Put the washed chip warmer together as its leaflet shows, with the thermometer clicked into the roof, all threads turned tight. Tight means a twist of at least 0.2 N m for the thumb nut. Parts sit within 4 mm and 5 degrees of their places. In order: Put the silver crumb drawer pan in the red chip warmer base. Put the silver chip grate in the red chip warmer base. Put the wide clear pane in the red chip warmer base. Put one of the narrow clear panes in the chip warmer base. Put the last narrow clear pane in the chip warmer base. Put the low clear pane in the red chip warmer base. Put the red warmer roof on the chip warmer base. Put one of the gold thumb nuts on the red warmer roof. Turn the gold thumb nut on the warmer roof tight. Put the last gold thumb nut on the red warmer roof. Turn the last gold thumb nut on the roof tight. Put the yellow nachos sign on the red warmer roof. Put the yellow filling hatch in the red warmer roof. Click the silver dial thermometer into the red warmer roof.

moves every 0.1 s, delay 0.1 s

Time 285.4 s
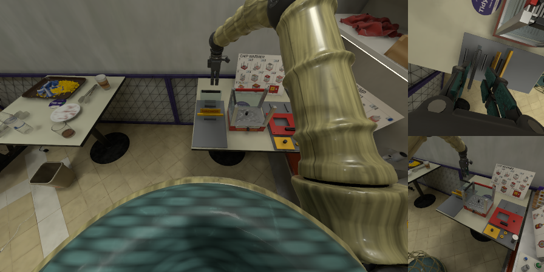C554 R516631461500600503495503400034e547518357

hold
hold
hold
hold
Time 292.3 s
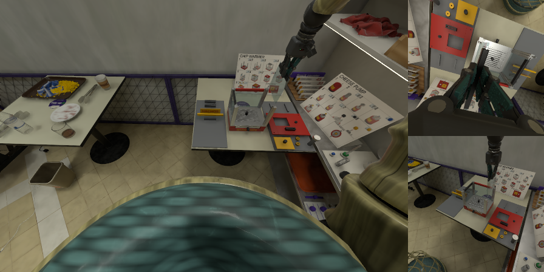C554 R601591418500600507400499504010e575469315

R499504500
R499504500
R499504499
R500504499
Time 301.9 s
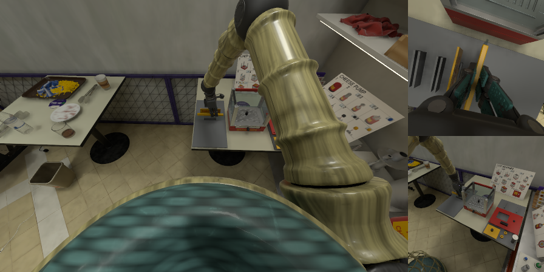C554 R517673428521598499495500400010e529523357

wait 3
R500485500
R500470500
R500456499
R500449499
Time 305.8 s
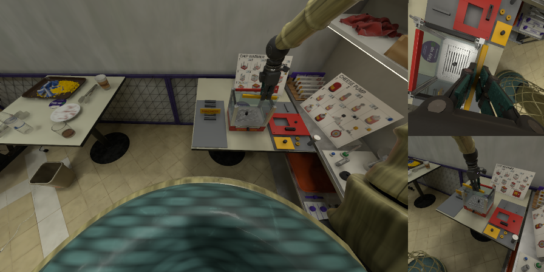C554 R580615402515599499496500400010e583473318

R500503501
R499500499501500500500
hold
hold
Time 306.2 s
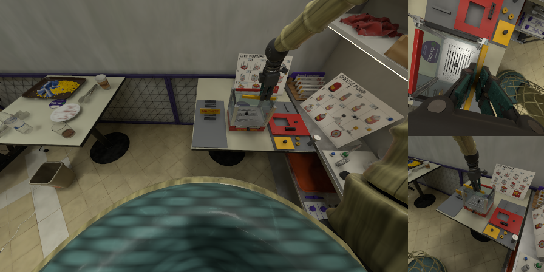C554 R580616403515599500496501400010e583474318

R500500500
R500502500
R500504500
R500505500
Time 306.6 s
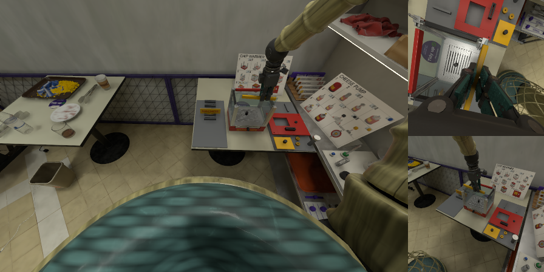C554 R580617403515599500496501400010e583474319

R500505499499499500500
R501504499
R503503500500500499500
R502503500
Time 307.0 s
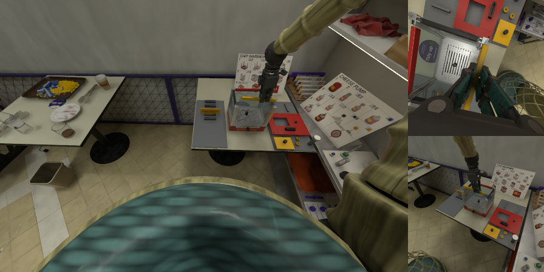C554 R580619402515599499497500400010e583475320

R500503500500500497500
R499504500500500496500
R499504500500500496500
R500503499500500497500
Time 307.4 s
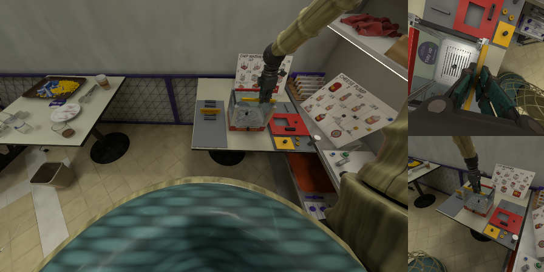C554 R580621403519598499497500400010e578475322

hold
hold
R501512499
R501526499
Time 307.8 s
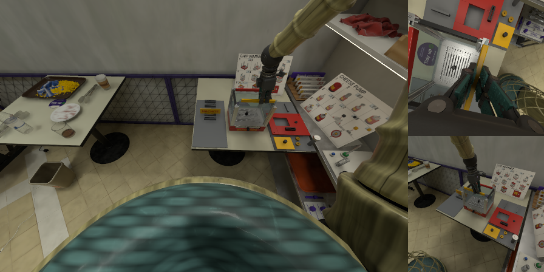C554 R580621403520598500496501400010e577476323

R500539500
R500545500
R500548500
R500547500
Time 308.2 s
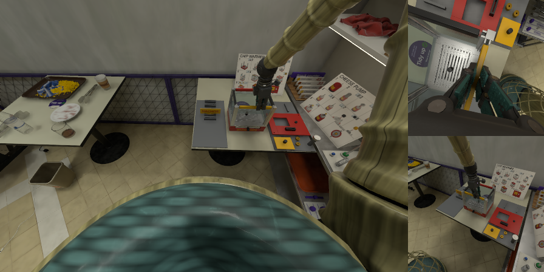C554 R580638403520598499496500400010e573486334

R500542499
R500534499
R500523499
R500514499
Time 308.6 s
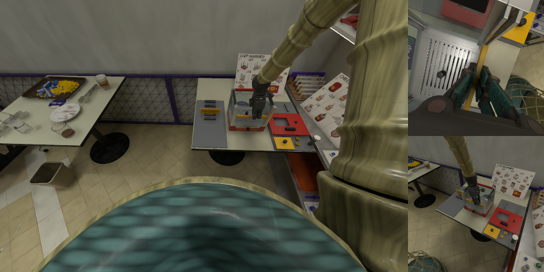C554 R580655402520598499496500400010e570495342

R500509500
R500508500
hold
hold
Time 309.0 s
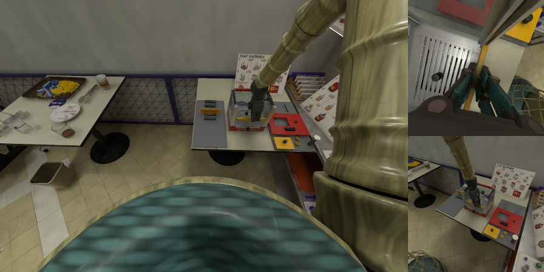C554 R580658403521598500496500400010e569497344

R500500500500500500500
hold
hold
R500500500
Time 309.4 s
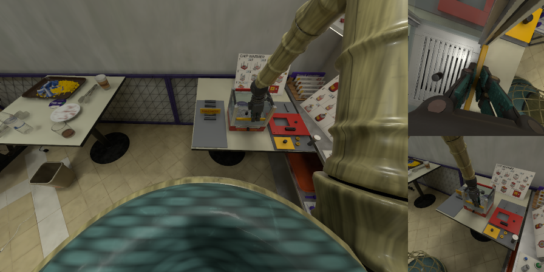C554 R580658403521598500496500400010e569497344

R500499500
hold
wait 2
R500500500500500500520
hold
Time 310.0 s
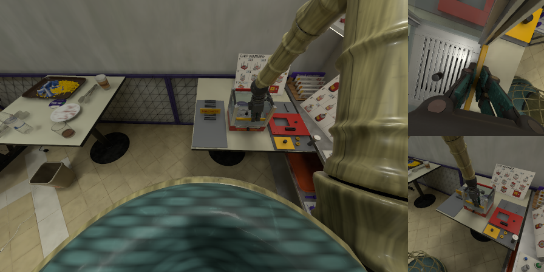C554 R580658403521598500496500400010e569497344

hold
hold
hold
hold
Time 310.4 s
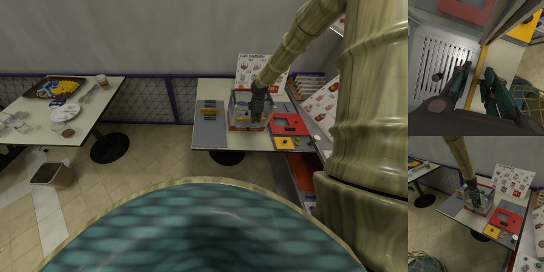C554 R580658403521598500496500400030e569497344

hold
R499488499
R499475499500500500514
R499460500
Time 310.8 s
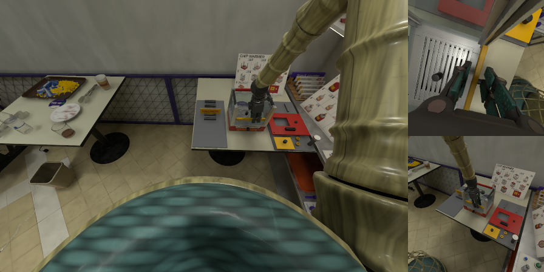C554 R580653402521598500496500400032e570493341

R501452500
R506449500500500501500
R513451499
R525457498499500502500
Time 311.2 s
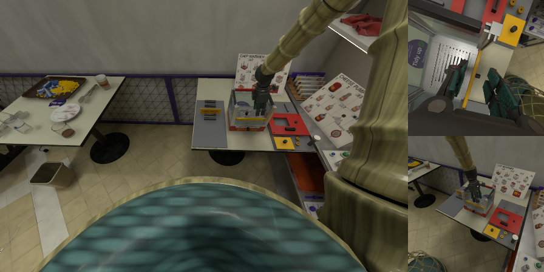C554 R582632402520598500496501400044e576481328

R536467498499500504500
R545481498500501505500
R550493497500501504500
R551503496500500504500
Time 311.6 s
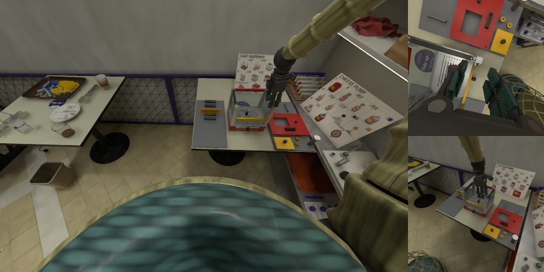C554 R598623401515599500496500400044e595479318

R550509497500500504500
R549514497500501504500
R548520497500501504500
R545525497500500504500
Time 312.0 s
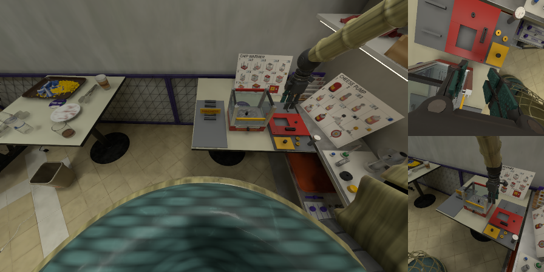C554 R619627399508600499495500400044e615487314

R542529497500500504500
R539532497501500503500
R535536497501501502500
R528541498500501502500
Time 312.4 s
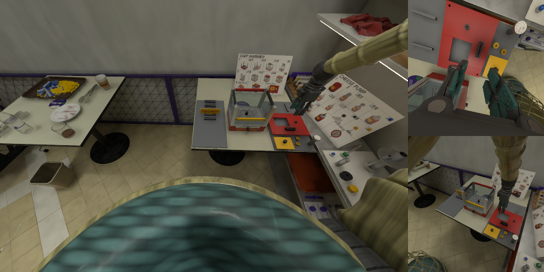C554 R639643398502600500495500400044e629500313

R521543498500500502500
R512538499
R504529499
R499516500
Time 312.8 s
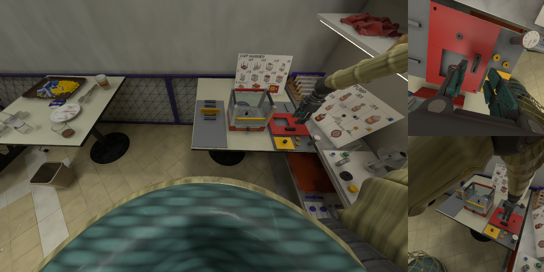C554 R645658397500600499495499400044e635512317

hold
hold
hold
hold
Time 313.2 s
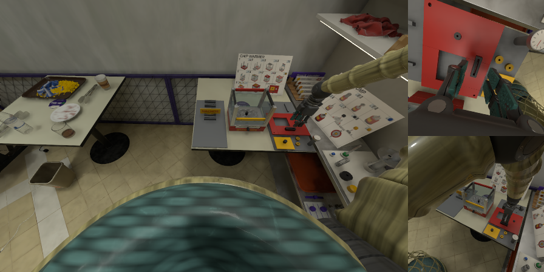C554 R646661397500600499495499400044e635513318

hold
hold
hold
hold
R499514499
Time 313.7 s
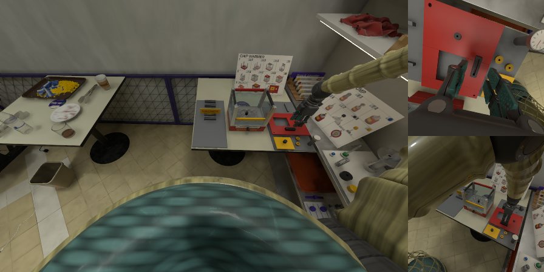C554 R646661397500600499495500400044e635513318

R498528499
R499534499500501500500
R499531500
R499522500
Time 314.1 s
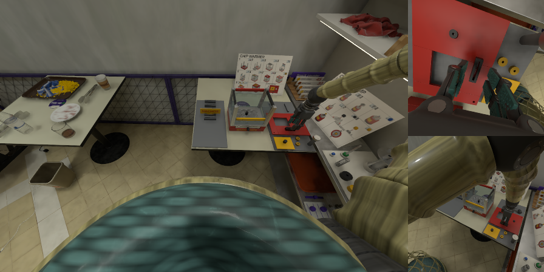C554 R645674397500600499494499400044e635521323

R498513499501500500500
R499505500
R500501500
hold
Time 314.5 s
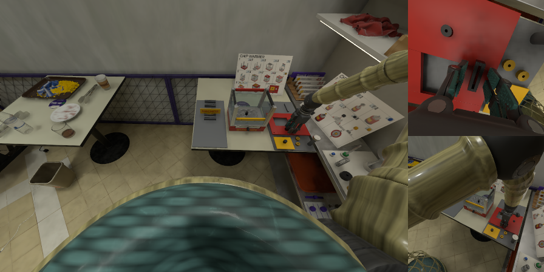C554 R645678397500600500494500400044e635524325

R499499499500500500460
R499499499500500500460
R499499500500500500460
hold
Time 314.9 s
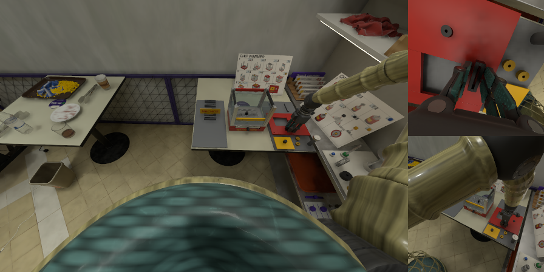C554 R645677397500600500494500400018e635524325

hold
hold
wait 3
R500499500
hold
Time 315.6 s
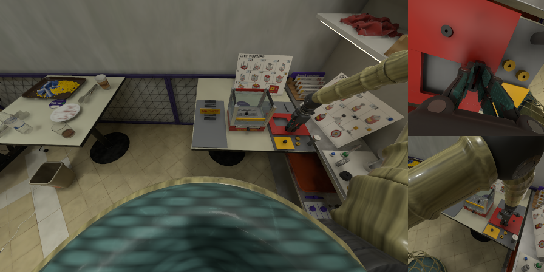C554 R645677397500600500494500400019e635524325

hold
R499485500
R499469500
R499455500
R498447499
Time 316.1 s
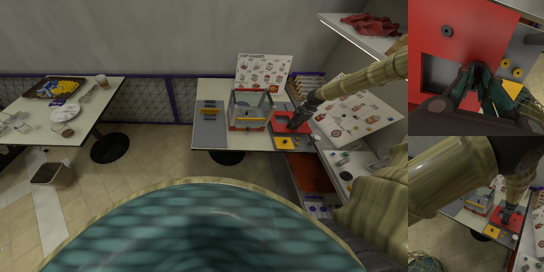C554 R645667396500600500494500400019e635516320

R499444501
R500444500e500470476
R499445500e500472475
R498445500
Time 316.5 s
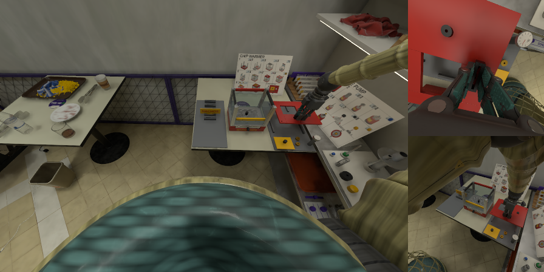C554 R645641397500600500494500400019e634503310

R494445502
R487447504
R476454507
R466462510
